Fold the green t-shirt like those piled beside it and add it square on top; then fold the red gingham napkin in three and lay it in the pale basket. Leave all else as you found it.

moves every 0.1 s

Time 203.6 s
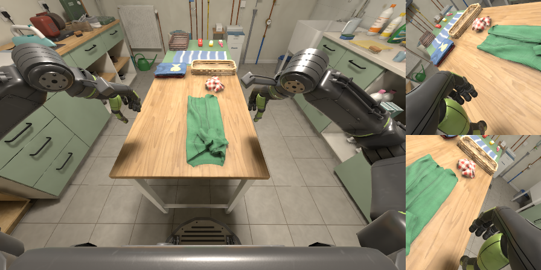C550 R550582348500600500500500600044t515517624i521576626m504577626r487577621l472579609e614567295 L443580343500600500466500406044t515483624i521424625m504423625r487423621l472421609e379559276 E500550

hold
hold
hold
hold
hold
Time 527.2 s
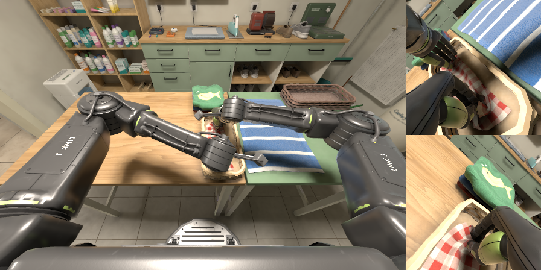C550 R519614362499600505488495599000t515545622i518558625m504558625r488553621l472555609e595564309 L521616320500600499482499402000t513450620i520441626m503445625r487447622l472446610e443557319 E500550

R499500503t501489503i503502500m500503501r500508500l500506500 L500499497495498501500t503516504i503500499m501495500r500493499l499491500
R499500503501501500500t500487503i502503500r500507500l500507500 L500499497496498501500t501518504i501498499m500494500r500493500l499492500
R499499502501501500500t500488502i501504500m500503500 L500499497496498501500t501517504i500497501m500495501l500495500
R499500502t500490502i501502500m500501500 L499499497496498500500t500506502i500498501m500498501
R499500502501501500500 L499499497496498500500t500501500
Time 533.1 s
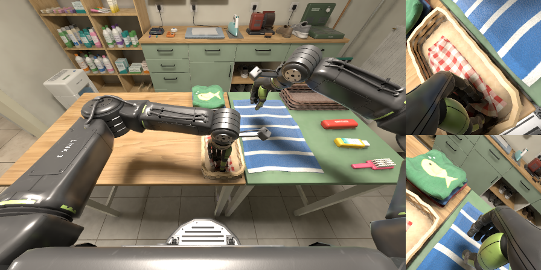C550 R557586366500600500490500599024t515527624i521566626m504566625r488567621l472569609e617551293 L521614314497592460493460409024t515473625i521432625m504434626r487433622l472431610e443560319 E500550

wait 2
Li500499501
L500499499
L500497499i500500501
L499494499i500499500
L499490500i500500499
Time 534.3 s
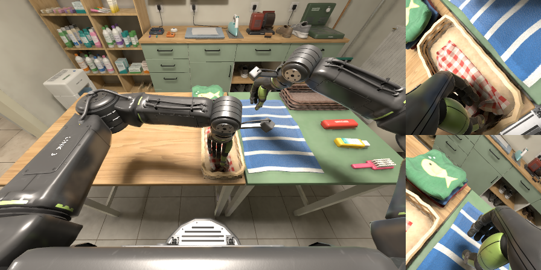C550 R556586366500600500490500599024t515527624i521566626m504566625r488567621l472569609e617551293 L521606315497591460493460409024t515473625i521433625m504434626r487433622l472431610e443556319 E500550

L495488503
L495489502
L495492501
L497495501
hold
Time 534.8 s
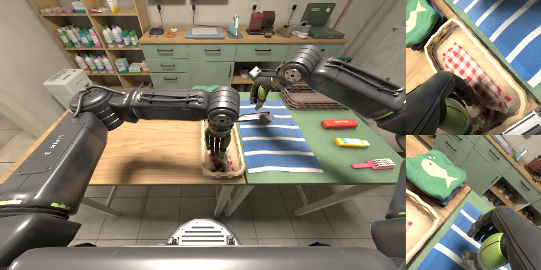C550 R556586366500600500490500599024t515527624i521566626m504566625r488567621l472569609e617551293 L519602316497592460493460409024t515473625i521433625m504434626r487433622l472431610e441554319 E500550

L499499499
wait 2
R495498499t500503500i500498500m500499500r500498500l500499500 L499500500t500497499i500501500m500502499r500501500l500501500
R491499499499500500500t501509498i500495499m500497499r500495500l500495500 L499500501t501491498i500504499m500503499r500505500l500505500
R486500499498500499500t500505500i500496500m500495500 L499500502501499500500t500496500i500505500m500505500
R482501499498501499500t500508498i500495499m500497499r500494500l500494500 L499500503t500498500m500504500r500506500l500506500
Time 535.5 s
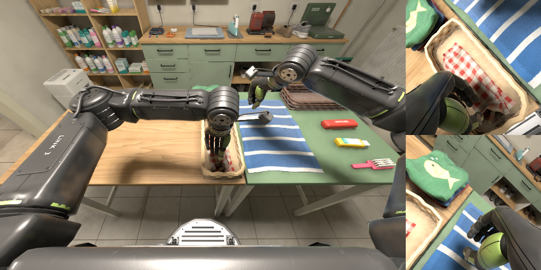C550 R553586366500600499490502599015t516533623i521562625m504564625r488563621l472565609e615551295 L519603317497592460494460409015t515467623i521437625m504437625r487437622l472435610e441554319 E500550

R478503498498501500500t499500501i500497500m500497500e486495513 L500500503501500500500t500499501i500503501m500505500l500504500
R476505497497501500500t500501501i500496500m500496500r500495500l500495500e486498513 L500501503502500500500t500497500i500504500m500505500r500506500l500506500
R475505497497501500500t500500501i500497500r500495500l500494500e484500514 L500501503503499500500i500505500m500505500r500506500l500506500
R475506497497501500500t500503500i500496500m500496500r500495500l501494500 L500501502t500496500i500506500m500505500r500506500l501506500
R475508497497501499500t500504500i500496500m500496500r500495500l501495500 L500501501502499499500i500505500m500505500r500505499l501505499
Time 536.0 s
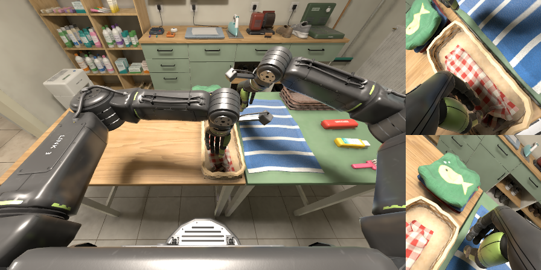C550 R541589365500600493492507599007t515535624i521557625m504558625r488555622l472556609e607550303 L519603319498593463495463407005t515464624i521443626m504444625r487446622l472444610e442554319 E500550

R474508497497501499500t500504500i500496500m500496500r500496500 L500501501503499499500t500496500i500506500m500505500
R473510496496501500500t500504500i500495500m500495500r500497500l500498500 L500501501504499500500t500496500i500505500
R472511496496501500500t500504500m500495500 L500501500504500500500t500496500
R472513495496501499500i500498500m500499500 L501501500504500500500t500496500
R471515495496501499500t501512496i500493498m500497499 L501502500504499500500t500491497i499506498m500503499
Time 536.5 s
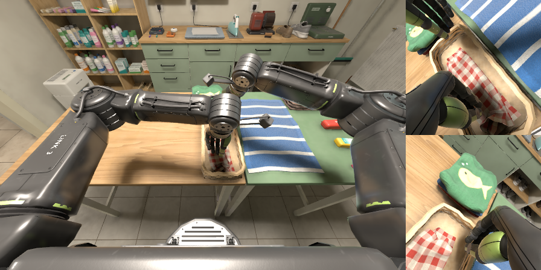C550 R526595363501599485494515599000t515540625i521552626m504552625r488551622l472553609e595552310 L520605320498595469496469405000t515460625i521448626m504449625r487449621l473447609e442554319 E500550

R474517495496501500500t503524490i499487494m500494497 L501502499504499500500t502482493i499511496m500505498
R480519494497501500500t503526488i499485493m501493497e484507507 L501504498505499499500i499511495
R486520494498500500500t502515494i499489496m501497499e490507504 L501507498505500499500t501490496i499507497m500502499
R490521495t501505498i498494498m500499500 L501510498504500500500t501498499i499503499m501500500
R494518496499500500500t500498500i497499500m499500500 L501510498503500500500t500500499i499502499
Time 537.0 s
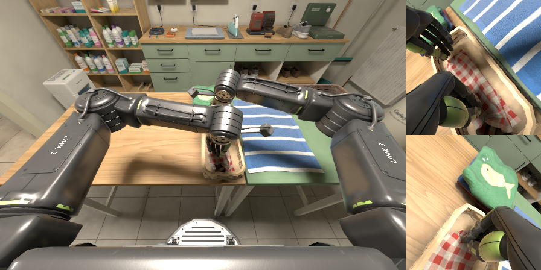C550 R516607360501598480495520598000t514546623i523551626m504551625r488551622l472553609e587557314 L521609320499597477497477403000t515457624i521448626m504451625r487449621l473447609e444555319 E500550

R497513497 L500508499502500500500i500503499
R499506498 L500504499
R499501499
hold
Rm501500500
R500499499 L499500500t501497500
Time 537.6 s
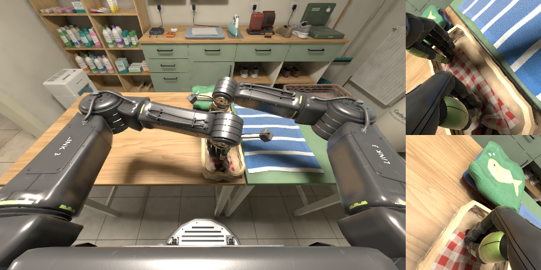C550 R516611360501598479495521598000t514544623i522551626m504551625r488551622l472553609e586559314 L521611320499598479497479402000t515459623i522449626m505451625r487449621l473447609e445557319 E500550

R500503499t501501499 L499503500t501496500i499503499
R500506499 L499506501
R499507499m500499500 L499507501
R499507499t502513495i499492496m500496498r500496500l500496500 L499506500
R499506499t504525488i497485493m500493496 L499505499499500500500t500497499e500499500
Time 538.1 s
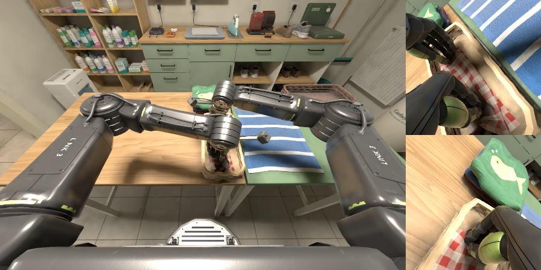C550 R516614360501598479495521598000t514543623i522551626m504550625r488551622l472553609e586561314 L521614321499598479497479402000t515458624i521448626m505451625r487449621l473447609e444559319 E500550

R500503499t505531484i497482491m501492496 L499503499t500498499i500503499e500499500
R500502499m501492496 L500501499499500500500
R500501500499500500500 L500500498498500500500t501491497i499509497m500503499r500504500l500504500
R500501501 L500499496497500500500t503479491i498515494m500507497
R500502501 L499500495497500500500t505468483i497521490m500510495
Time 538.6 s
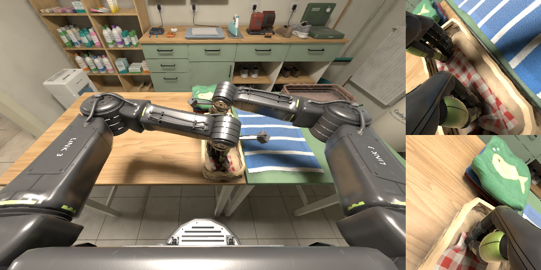C550 R516615360501598479495521598000t513549621i521549625m504551625r488547622l472549609e586561314 L521615320499597475497475403000t514457624i520450626m504452625r487452621l472450609e444558319 E500550

R500502501499500500500 L499500494497500500500t505468483i498521490
R500501501 L500499494496500500500
R500501501 L500499495496500500500i497521490
R500501501 L500500495496500500500t506472484i496521489m503508496
R500501501499500500500 L499499495496500500500
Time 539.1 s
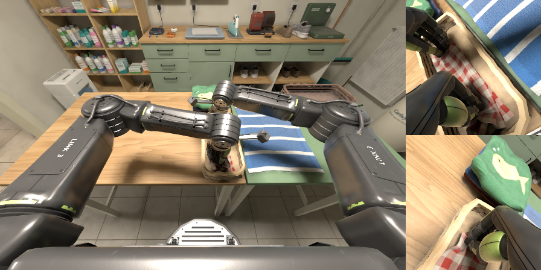C550 R516615361501597478495522597000t513549621i521549625m504550625r488547622l472549609e586561314 L521615317499595468497468405000t514453622i522451625m504453625r487453621l473451609e444560319 E500550

L499499495497500500500m501509495
R500501500 L500499495497500500500
R500501500 L500499495496500500500i495522489
R500501501 L500499495496500500500
L499500495496500500500
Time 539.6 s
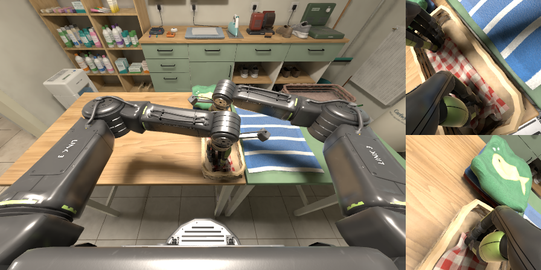C550 R516615362501597477495523597000t513549621i521549625m504550625r488547622l472549609e585561314 L521615315499593462497462407000t516453623i523449626m507453625r487453621l473451609e444561319 E500550

R500501500499500499500 L499500495496500500500
L500499495496500500500
R500501500 L500499495497500500500
R500501500 L500499495497500500500
hold
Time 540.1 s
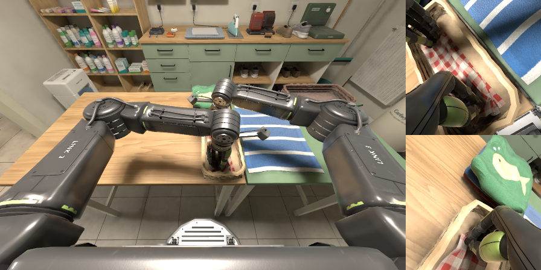C550 R516615362502597476495524597000t513549621i521549625m504550625r488547622l472549609e585561315 L521615312499590456497456410000t516453623i523449626m507453625r487453621l473451609e444562319 E500550

R500501500 L499500498499500500500
hold
hold
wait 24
R500498499 L500497499
R500494499 L500493500
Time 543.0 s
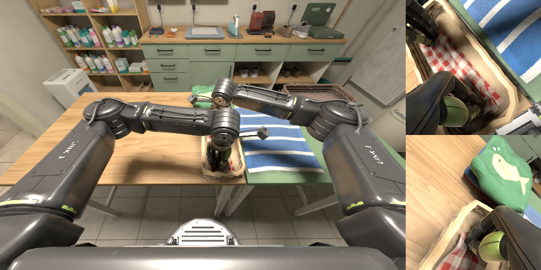C550 R516614362502597476495524597000t513549621i521549625m504551625r488547622l472549609e585561314 L521614311499589455497455411000t516453623i523449626m507453625r487453621l473451609e444562319 E500550

R500488500m501491495 L500489500
R500483500 L499486501
R500481501i498482491e499489501 L498484502
R501480502e499488501 L496483504501500500500
R503480502e502488500 L496484504502500500500
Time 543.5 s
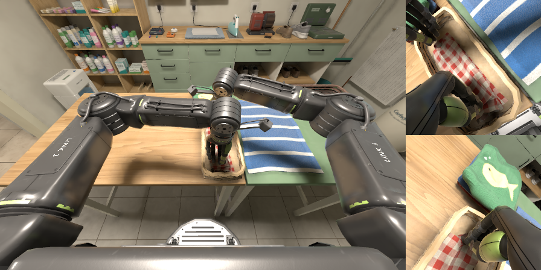C550 R516606363502597476495524597000t513549621i521549625m504551625r488547622l472549609e585557315 L520607313499590456497456410000t516453623i523449626m507453625r487453621l473451609e443558319 E500550

R505483501r500504500l500503500 L495486504
R507483500499500500500l500504500 L494487503501500500500t502482491i497513494m497503497r500496500l500496500
R508483500 L493487502502500500500e493488500
R511486499499500500500t505520491i499486494m500492496 L492489501502500500500t501486494i497511495m498502498
R513487499498500500500t503511495i500491497m500495498 L491490501502500500500t501491496i498509497m499502499
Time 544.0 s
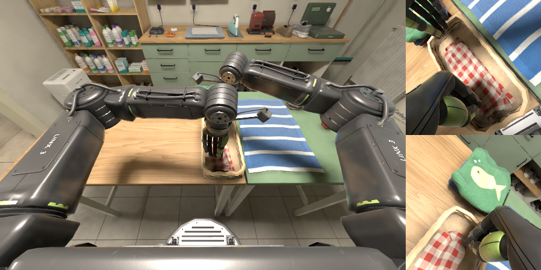C550 R521598363502597475495525597000t512549622i519550625m504551625r488551622l472553609e588551314 L517601315499591458497458409000t514452622i523449626m504452624r487449621l473447609e440553319 E500550

R516487500498500500500t503502499i502496499m499498500 L490490501502500500500t501496498i498506498m499500500
R518487500498500500500t503495500i504499500m500499500 L488491501502500500500t500504500i499502499m499498501
R518490499498500500500t501495500m499500500 L488493500502500500500t500505501i499501500
R517493499497500500500t501498500 L489494500502500500500t500502500
R514494499 L492495500t500499499
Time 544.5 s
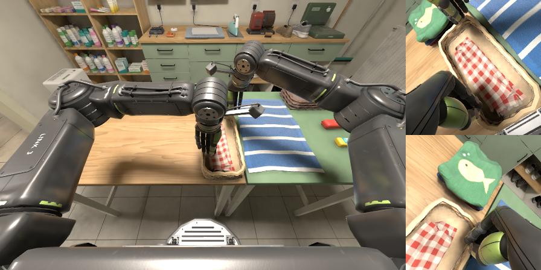C550 R531592363501595470495530595000t513544622i522551626m502551626r488551622l472553609e594549311 L511596316499592462497462408000t513457623i522450626m503450626r487449621l473447609e435550318 E500550

R510495499499500499500m501500500 L494497500501500500500
R505497499 L496498499
Rt501500500i500499500m501499500 Lt501499500
R499499499500500500500m500499499 Lm501501500
hold
Rm500499499 L500500499
R496500499 L501501499m500501499
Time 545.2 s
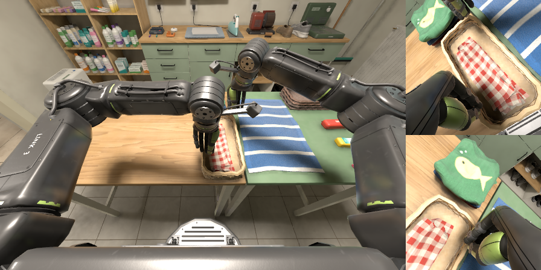C550 R533591363502595469495531595000t513544622i523550626m503551626r488551622l472553609e595549310 L510596316499593463497463407000t513457623i522449626m504450626r487449621l473447609e433550318 E500550

R492502498 L503503498499500500500
R489504497 L504505497498500500500
R486506496 L506507496497500500500
R484508495m501498500 L506509496497500500500
R484510494 L506510496497500500500
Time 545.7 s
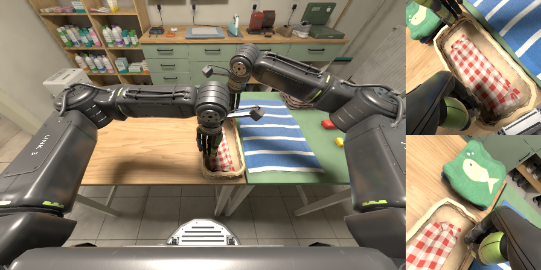C550 R527594362502595469495531595000t513544622i523550626m503551626r488551622l472553609e591551312 L513600315499591459497459409000t513457623i522449626m503450625r487449621l473447609e436552319 E500550

R485511494501500500500 L507510496498500500500
R487511495 L506510496498500500500
R488512495501500500500t501501500m500499499 L506510495498500500500
R489512494 L505510495
R490513493501500500500 L505511495499500500500i500501500
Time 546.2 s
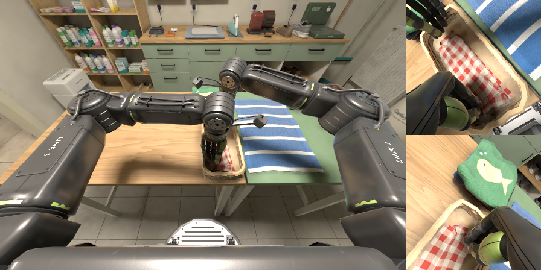C550 R520601359502596470495530595000t513544622i523551626m504551626r488551622l472553609e588554314 L516606313498589455497455411000t513457623i522449626m503450625r487449621l473447609e439556319 E500550

R491514494e497504501 L504511494498500500500
R493516494501500500500m500498499 L503511494
R494516494502500500500 L503511495
R496516496 L502511496
R499514498 L500511497
